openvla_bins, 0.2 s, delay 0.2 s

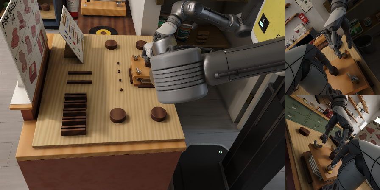R 74 -181 1142, -31 85 43, -52 23 -82, 33, tips 13 17 134, 17 85 135, 7 48 81, -11 43 71. L 37 -121 1050, -16 57 80, 22 81 -54, 34, tips 13 -17 135, 16 -86 135, 7 -47 80, -11 -44 71. Base. Camera 735, 11 -72 -69

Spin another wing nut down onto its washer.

132 124 132 128 128 128 80 128 128 128 128 127 128 128 128 128 128 128 128 128 128 128 128 128 128 81 128 128 128 128 129 128 128 128 128 128 128 128 128 128 128
